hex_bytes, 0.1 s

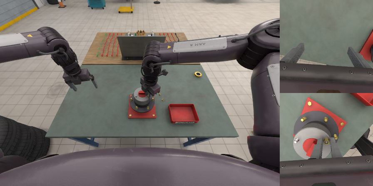R 53 500 330, 0 100 -1, 58 -1 -81, 19. L -321 468 365, 0 100 0, 98 0 18, 110. Base. Head 0 55. Camera 684, 0 82 57, 100 0 0

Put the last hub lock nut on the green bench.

8008008007FC7F7ACFD3B800800800800800800000800800800800800
